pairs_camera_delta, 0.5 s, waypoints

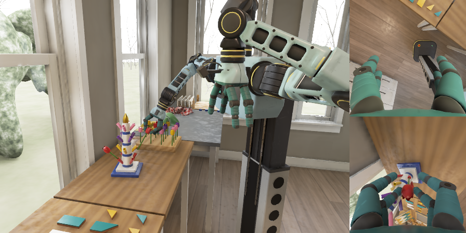R -138 74 1302, -48 88 5, 86 48 -16, 40, tips 19 -28 131, 19 28 131, -19 18 132, -19 -19 132. L 139 -3 612, -1 97 26, -30 -25 92, 112, tips 19 66 131, 19 -66 131, -19 -66 131, -19 66 131. Base. Camera 604, 1 -97 -26

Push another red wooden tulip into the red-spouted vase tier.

R: position x=-3 y=+9 z=-3 rotation rx=-0.1 ry=+0.0 rz=+0.3 grip=+1 thumb thumb_x=+0 thumb_y=+0 thumb_z=-1 index index_x=+0 index_y=+0 index_z=+0 middle middle_x=+0 middle_y=-15 middle_z=-5 ring ring_x=+0 ring_y=+14 ring_z=-5 | L: position x=+0 y=+0 z=+0 | base forward=+0 left=+0 turn_left=+0.0
